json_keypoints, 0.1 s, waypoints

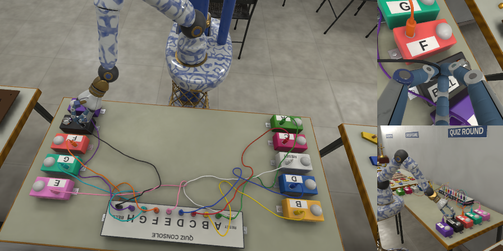R 448 -447 97, 49 -57 -65, -76 -65 0, 5, tips 0 -9 147, 7 4 147, -9 11 145. Base. Camera 857 22 844, -49 -1 -87, -7 100 3
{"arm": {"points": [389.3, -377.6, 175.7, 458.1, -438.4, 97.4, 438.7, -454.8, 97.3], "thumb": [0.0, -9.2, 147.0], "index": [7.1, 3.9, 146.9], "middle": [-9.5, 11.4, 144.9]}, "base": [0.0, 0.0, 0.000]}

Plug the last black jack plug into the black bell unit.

{"arm": {"points": [389.5, -378.8, 159.7, 459.7, -437.7, 80.9, 437.5, -456.5, 80.6], "thumb": [0.0, 10.5, 135.7], "index": [-17.5, -10.3, 129.6], "middle": [5.4, -3.4, 133.9]}, "base": [0.0, -0.1, 0.000]}
